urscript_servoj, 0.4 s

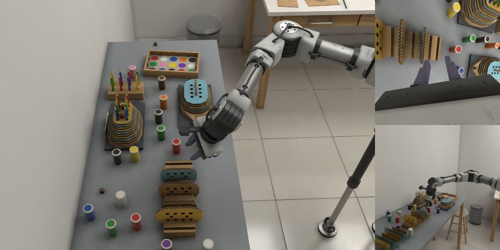R joints 35 94 -94 97 66 -89 -140, 845 57 139, 39 -27 -88, 30 -87 40, 35. Torso joints 661. Base. Camera 889 808 1032, -3 -69 -72, -100 4 0
servoj([0.6175, 1.6435, -1.6476, 1.6864, 1.1457, -1.5460, -2.4402])
rq_move(173)
set_torso([0.661])
set_base([0.000, 0.000, 0.0000])

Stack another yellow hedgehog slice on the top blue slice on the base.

servoj([0.3611, 1.6062, -1.5595, 1.3133, 1.3571, -1.6162, -2.3733])
rq_move(190)
set_torso([0.658])
set_base([0.000, 0.000, -0.0001])
